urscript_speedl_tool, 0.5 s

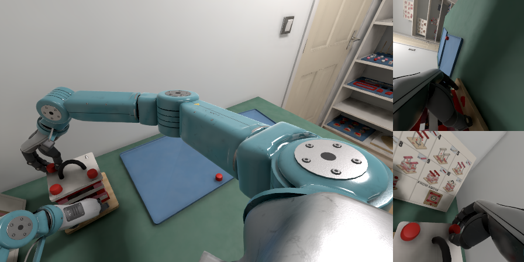R -423 415 378, 1 100 0, -100 1 3, 18, tips 15 30 124, 24 64 125, 6 64 125. L -313 536 298, -28 86 43, -82 2 -58, 46, tips 10 -5 123, 13 -89 125, 6 -43 73. Base. Head -59 37. Camera 559, 0 60 80, 100 0 0

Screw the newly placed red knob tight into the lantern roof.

speedl(in_tool([0.001, 0.001, 0.000, 0.00, 0.00, 1.86]), a=5) # right
rq_move(245) # right
set_thumb([0.001, -0.007, 0.003]) # right
set_index([-0.001, 0.003, 0.002]) # right
set_middle([0.000, 0.004, 0.002]) # right
speedl(in_tool([0.000, 0.000, 0.000, 0.00, 0.00, 0.00]), a=5) # left
rq_move(134) # left
set_thumb([0.000, 0.000, 0.000]) # left
set_index([0.000, 0.000, 0.000]) # left
set_middle([0.000, 0.000, 0.000]) # left
set_base([0.000, 0.000, 0.000])
set_head([0.00, 0.00])
